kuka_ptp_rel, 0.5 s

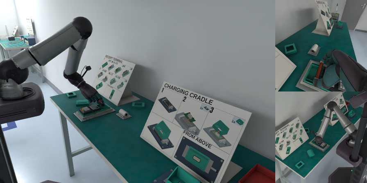R joints 3 61 45 119 78 -83 25, 471 107 76, 52 6 -85, 12 -99 1, 41, tips 15 8 124, 15 84 125, 6 45 63, -10 42 56, -22 41 51. Torso joints 680. Base. Camera 93 -976 583, 48 80 -37, 86 -51 0

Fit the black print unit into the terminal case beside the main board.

PTP_REL {A1 -0.12, A2 0.86, A3 -0.80, A4 0.01, A5 -0.92, A6 0.23, A7 0.77}
GRIP(26.1)
